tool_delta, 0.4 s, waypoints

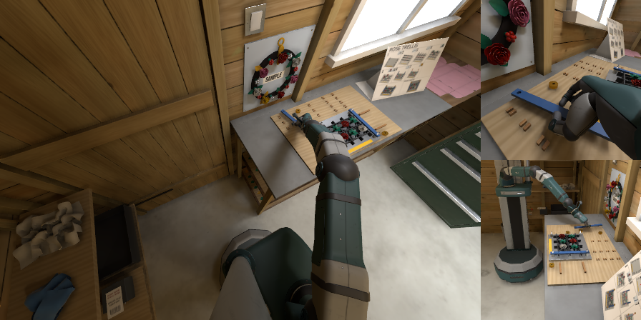R 329 746 638, -35 83 43, 75 -3 67, 7, tips 19 30 108, 18 60 109, 7 45 63. Base. Head 63 63. Camera 1585, 0 89 46, 100 0 0

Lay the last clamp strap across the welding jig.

R419456387492501513493t501522484i505478484m500500500 B500500500
